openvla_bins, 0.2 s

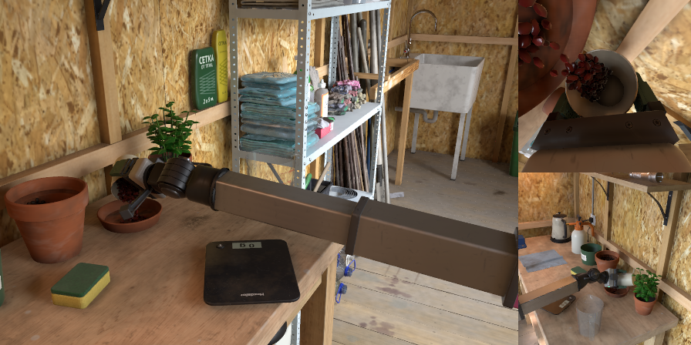R -305 15 1182, -73 1 68, -58 -55 -60, 75. Camera 529, 0 -93 -36

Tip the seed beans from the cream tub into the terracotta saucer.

128 128 126 137 127 130 189
